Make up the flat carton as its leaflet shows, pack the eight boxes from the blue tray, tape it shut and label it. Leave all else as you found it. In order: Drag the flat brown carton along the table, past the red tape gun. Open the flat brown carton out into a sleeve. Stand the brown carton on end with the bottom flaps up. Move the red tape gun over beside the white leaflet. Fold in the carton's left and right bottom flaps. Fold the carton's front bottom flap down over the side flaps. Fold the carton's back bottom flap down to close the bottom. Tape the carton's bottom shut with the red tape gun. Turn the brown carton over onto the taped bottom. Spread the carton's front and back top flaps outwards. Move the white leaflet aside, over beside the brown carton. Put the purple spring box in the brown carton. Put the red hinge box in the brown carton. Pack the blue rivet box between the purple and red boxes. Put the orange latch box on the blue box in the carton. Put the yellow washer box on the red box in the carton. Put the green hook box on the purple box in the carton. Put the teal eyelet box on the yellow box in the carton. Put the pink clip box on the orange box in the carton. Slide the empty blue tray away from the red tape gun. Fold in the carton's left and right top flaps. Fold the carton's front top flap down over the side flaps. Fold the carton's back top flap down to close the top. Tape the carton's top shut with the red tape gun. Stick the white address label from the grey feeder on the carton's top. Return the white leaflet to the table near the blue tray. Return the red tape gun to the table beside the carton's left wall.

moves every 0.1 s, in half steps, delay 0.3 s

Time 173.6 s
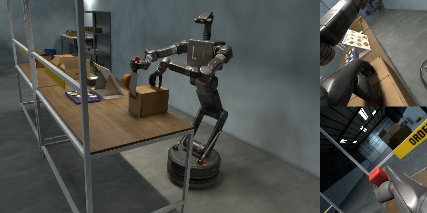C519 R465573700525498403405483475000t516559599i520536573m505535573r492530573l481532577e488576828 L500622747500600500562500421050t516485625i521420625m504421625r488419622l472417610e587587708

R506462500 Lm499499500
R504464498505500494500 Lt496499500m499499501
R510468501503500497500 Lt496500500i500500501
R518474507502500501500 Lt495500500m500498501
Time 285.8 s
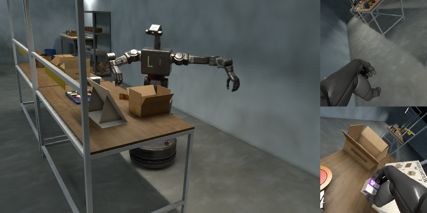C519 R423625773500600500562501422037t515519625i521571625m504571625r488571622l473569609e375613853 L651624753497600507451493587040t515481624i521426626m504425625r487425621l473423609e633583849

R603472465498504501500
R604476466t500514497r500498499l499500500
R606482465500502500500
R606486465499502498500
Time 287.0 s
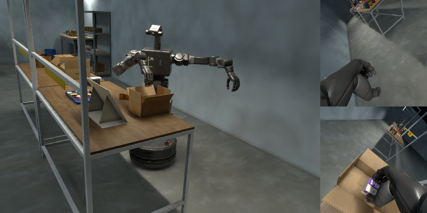C519 R486620751500600501557501418037t515519624i521571625m504571625r488571621l472569609e414607814 L651624752496600507451493587040t515481624i521426626m504425625r487425621l473423609e633583849

R563580480
R538596489
R516610495
R503610501
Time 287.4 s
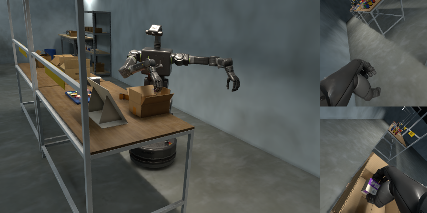C519 R504632745500600501556501417037t515519624i521571625m504571625r488571621l472569609e430610810 L651624752496600507451493587040t515481624i521426626m504425625r487425621l473423609e633583849

R498600504e503542520
R498584504
R498560501
R499540503
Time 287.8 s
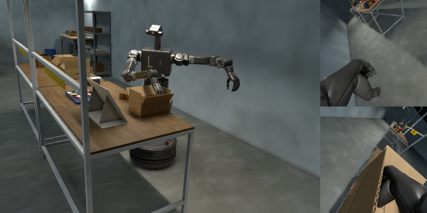C519 R508654744500600500556500417037t515519624i521571625m504571625r488571621l472569609e435619813 L651624752497600507451493587040t515481624i521426626m504425625r487425621l473423609e633583849

R499518503
hold
Rt501514498i499493499r500499500
R497500502500502500500
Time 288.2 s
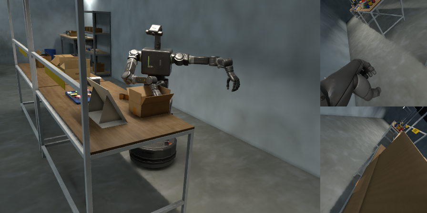C519 R508665744500600500556500417037t515519624i521571625m504571625r488571621l472569609e435625816 L651624752496600507451493587040t515481624i521426626m504425625r487425621l473423609e633583849

hold
hold
hold
Rt500507499i500496499m500498500r500499500
Rt500499500i500499500m500499500r500499500
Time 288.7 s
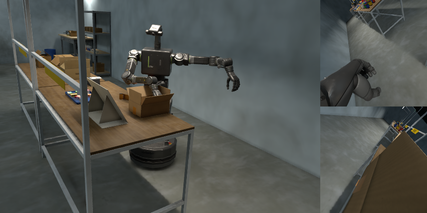C519 R508665744500600500555499417038t515518624i521571625m504572625r487571621l472569609e435625816 L651624753496600507451493587040t515481624i521426626m504425625r487425621l473423609e633583849

R497498502i500501500m500501500r500501500l500501500
R497496502t500499500i500502500m500502500r500502500l500502500
R497494502t500499500i500503500m500503500r500503500l500503500
R497486502t500497500i500503500m500503500r500503500l500504500
R498458501500500500500t500493500i500509500m500508500r500509500l500512500
R499426503t500490500i500512500m500512500r500513500l501514501
R499398503t500493500l500514500
R495388503l500507500
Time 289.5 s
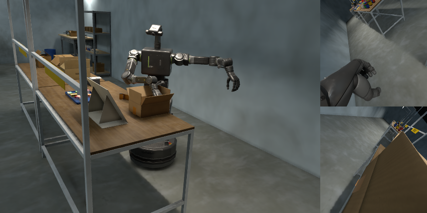C519 R507664744500600500555500417045t515516625i521575626m504575625r487575622l472573609e435625816 L651624752496600507451493587040t515481624i521426626m504425625r487425621l473423609e633583849

R476390508500504500500
R455398514503508501500e468452487
R427416519503514501500e446464496
R410430522502516499500
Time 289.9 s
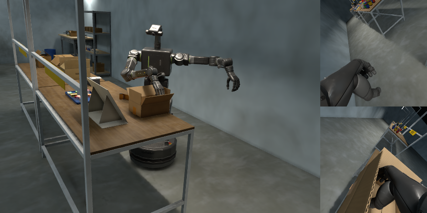C519 R507644744500600500555500416064t515508625i521586626m504586625r487587622l472589609e434618813 L651624752496600507451493587040t515481624i521426626m504425625r487425621l473423609e633583849

R401444526502518499500
R397446528503518501500
R396454529503520501500
R394460530503520501500
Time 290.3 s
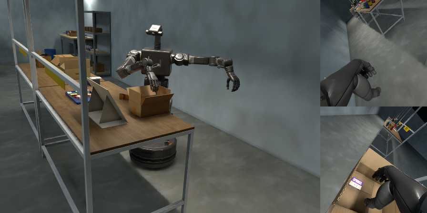C519 R492629748500600501547500412064t515507625i521586626m504586625r487587622l472589609e424611812 L651624752496600507451492587040t515481624i521426626m504425625r487425621l473423609e633583849

R390474531503520501500
R387488530503522501500
R389502529503522501500
R389510529503520501500e429506553
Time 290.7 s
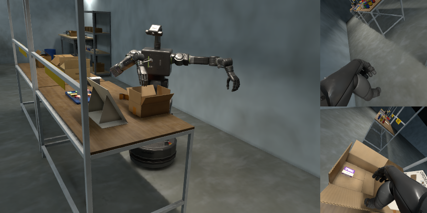C519 R472620753500600502534501406064t515507625i521586626m504586625r487587622l472589609e410609817 L651624753496600507451493587040t515481624i521426626m504425625r487425621l473423609e633583849

R389514529503520501500e431504559
R387514530503520501500
R390516531503520501500
R390518531501520502500
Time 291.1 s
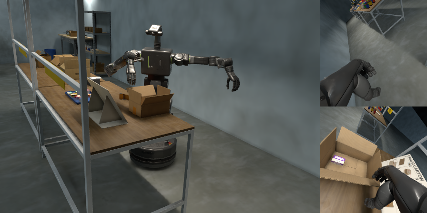C519 R449621759501600503520503402064t515507625i521586626m504586625r487587622l472589609e395610826 L651624752496600507451493587040t515481624i521426626m504425625r487425621l473423609e633583849

R389520529501522502500
R389518529502522499500
R389520529502522499500
R387522530503520501500
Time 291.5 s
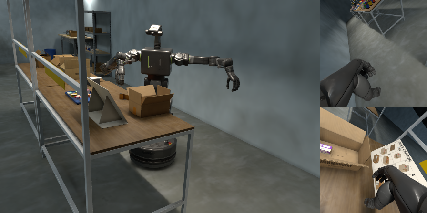C519 R427624765501600504506504400064t515507625i521586626m504586625r487587622l472589609e382612840 L651624753496600507451493587040t515481624i521426626m504425625r487425621l473423609e633583849

R387522530503520501500
R389520529503522501500
R391520529500522500500
R389520529501520502500
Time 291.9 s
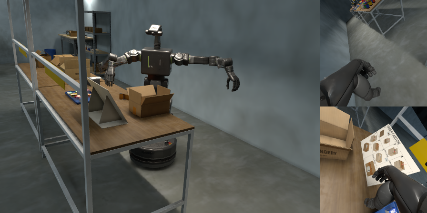C519 R405629770502600505491505401064t515507625i521586626m504586625r487587622l472589609e373611854 L651624753496600507451493587040t515481624i521426626m504425625r487425621l473423609e633583849

R389522529503520501500
R389522529503520501500e480474552
R389522529500522500500
R389520529500522500500
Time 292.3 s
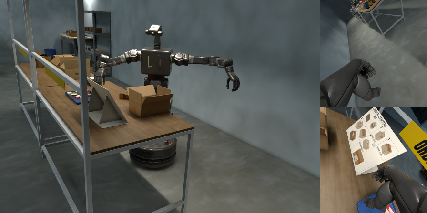C519 R383633776502600506476506403064t515507625i521586626m504586625r487587622l472589609e367609867 L651624753496600506451493587040t515481624i521426626m504425625r487425621l473423609e633583849

R389522529502522499500
R390522528503520501500
R390524528501520502500
R396530526501520502500
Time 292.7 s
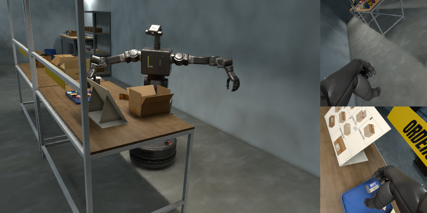C519 R361637782504600507462508408064t515507625i521586626m504586625r487587622l472589609e364604877 L651624753496600507451493587040t515481624i521426626m504425625r487425621l473423609e633583849

R427558519501514502500
R460582511501508502500
R486564504
R496528500
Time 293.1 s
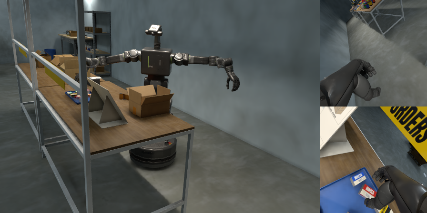C519 R339643787505600507450509414064t515507625i521586626m504586625r487587622l472589609e363602881 L651624753496600506451493587040t515481624i521426626m504425625r487425621l473423609e633583849

hold
hold
hold
R500526500
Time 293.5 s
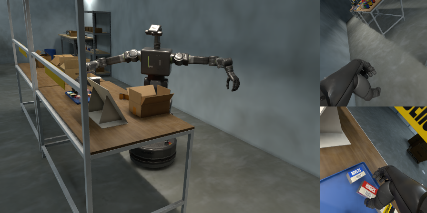C519 R336654788504600508448509415064t515507625i521586626m504586625r487587622l472589609e364605882 L651624753497600506451493587040t515481624i521426626m504425625r487425621l473423609e633583849

R498552501
R498570501
R497562499
R500540500
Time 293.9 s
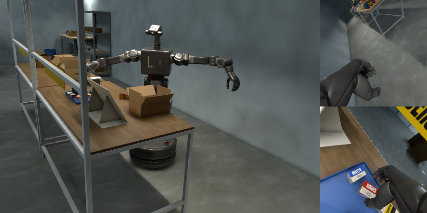C519 R336657788504600508448509415064t515507625i521586626m504586625r487587622l472589609e364606882 L651624753496600506451493587040t515481624i521426626m504425625r487425621l473423609e633583849

R500516500
R500500500
hold
hold
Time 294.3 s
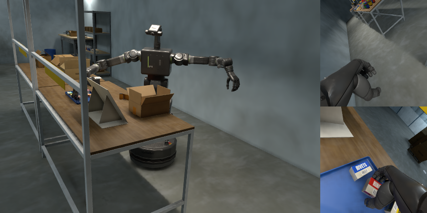C519 R336667788504600508448509415064t515507625i521586626m504586625r487587622l472589609e365610881 L651624753497600507451493587040t515481624i521426626m504425625r487425621l473423609e633583849

Rt500505500i500496500m500495500r500495500l500496500
hold
Rt500505500i500496500m500495500r500495500l500496500
Rt500504500i500495500m500495500r500495500l500497500
Rt500504500m500495500r500495500l500496500
Rt500504500i500495500m500495500r500495500
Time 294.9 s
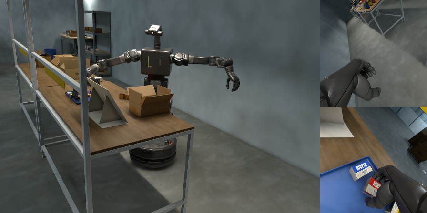C519 R336667788504600508448509415058t515511625i521584626m504583625r487583622l472585610e365610881 L651624753496600506451493587040t515481624i521426626m504425625r487425621l473423609e633583849

Rt500504500i500495500m500495500r500495500l500497500
Rt500504500i500494500m500495500r500495500l500496500
Rt500504500i500494500m500495500r500495500
Rt500499500i500497500m500500499r500495500l500496500
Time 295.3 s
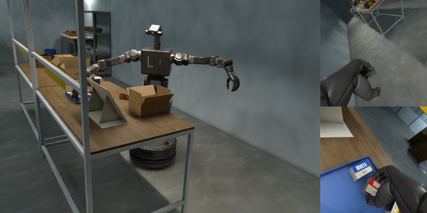C519 R336667788504600507448509415048t515515625i521579626m504577625r487578622l473581610e365610881 L651624753496600506451493587040t515481624i521426626m504425625r487425621l473423609e633583849

Rt500505499m500499499r500495500l500493500
Rt500511498i500496499m500498499r500499500
Rt501516497i500494498m500496499r500499500
Rr500498499
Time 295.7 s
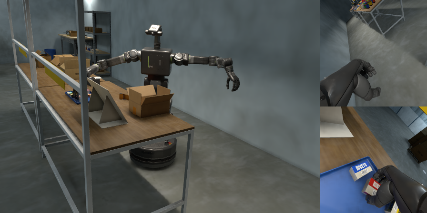C519 R336667788504600507448508415043t515516625i521573626m504574626r487573622l473577610e365610881 L651624753496600506451493587040t515481624i521426626m504425625r487425621l473423609e633583849

Rt500514498i500493499l500499500
Rm500496499
Rt499513498r501498500
Rr501499500
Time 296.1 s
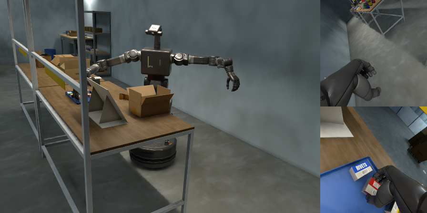C519 R336667788504600508448509415040t516518624i521574625m504573625r487572622l473571610e365610881 L651624753496600506451493587040t515481624i521426626m504425625r487425621l473423609e633583849

hold
R500492500
R502460499
R507424496
R531408486500492500500
R560416472500486500500
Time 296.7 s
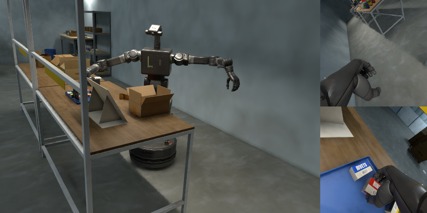C519 R336667788504600508448509415040t516518624i521574625m504573625r488572622l473570610e365610881 L651624753496600506451493587040t515481624i521426626m504425625r487425621l473423609e633583849

R584428460500480500500t498513498e500490474
R592436455502478499500e505498462
R595442456502478499500
R595442456500478500500
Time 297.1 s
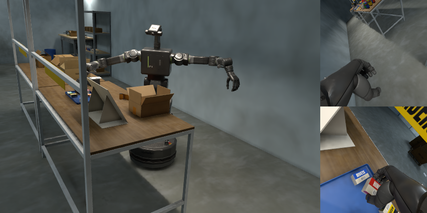C519 R342652785504600508452508413040t516518624i521574625m504573625r488572622l473570610e364606880 L651624753497600506451493587040t515481624i521426626m504425625r487425621l473423609e633583849

R593442457499478498500
R595440456499478498500
R595440456500478500500
R595440456500478500500
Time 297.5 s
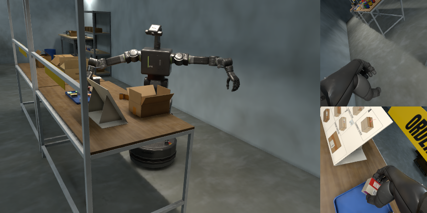C519 R361640776502600508465509407041t515518624i521573625m504573625r488573622l473570610e366607872 L651624753497600507451493587040t515481624i521426626m504425625r487425621l473423609e633583849

R593442457500478500500
R595442456500478500500
R595442456500478500500
R595446456500478500500
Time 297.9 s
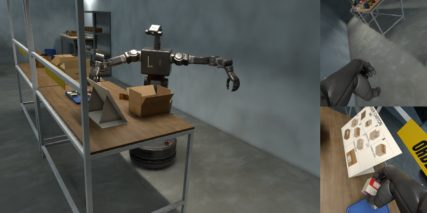C519 R380629767501600508480509402041t515518624i521573625m504573625r488573622l473570610e370608858 L651624753497600507451493587040t515481624i521426626m504425625r487425621l473423609e633583849

R597452455499476498500
R599458455499476498500
R601466454500476500500
R601470454500476500500e558474434
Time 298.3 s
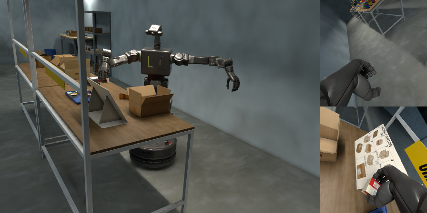C519 R399618758500600509496509400041t515518624i521573625m504573625r488573622l473570610e378605843 L651624752497600507451493587040t515481624i521426626m504425625r487425621l473423609e633583849

R603478453500476500500e561474439
R603482453499476498500
R606484451499474498500
R604486452497476499500
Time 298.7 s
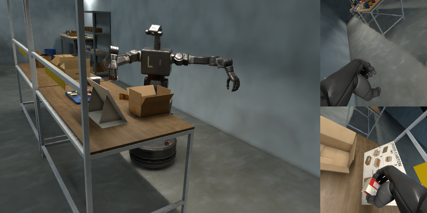C519 R420611748499600509513509401040t515518624i521573625m504573625r488573622l473570610e389601828 L651624752497600507451492587040t515481624i521426626m504425625r487425621l473423609e633583849

R604494452498476501500
R604504455498476501500t500514498
R604518455499476498500
R599532455499476498500
